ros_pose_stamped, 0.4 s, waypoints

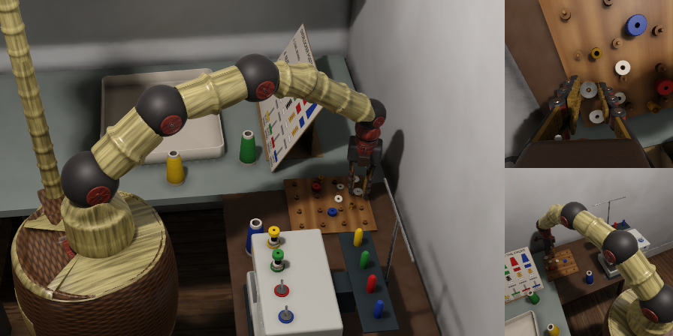R 790 -4 39, -1 0 -100, -81 59 1, 27. Base. Camera -168 -1185 1521, 33 65 -69, 89 -46 0
pose: {position: {x: 0.7899, y: -0.0036, z: 0.0387}, orientation: {x: 0.451, y: -0.892, z: -0.005, w: 0.006}}
gripper: {position: 0.0272}
base: {forward: 0.0000, left: 0.0000, turn_left: 0.000}

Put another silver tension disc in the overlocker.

pose: {position: {x: 0.7584, y: -0.0211, z: 0.1087}, orientation: {x: 0.451, y: -0.892, z: -0.004, w: 0.003}}
gripper: {position: 0.0252}
base: {forward: 0.0001, left: 0.0000, turn_left: 0.000}
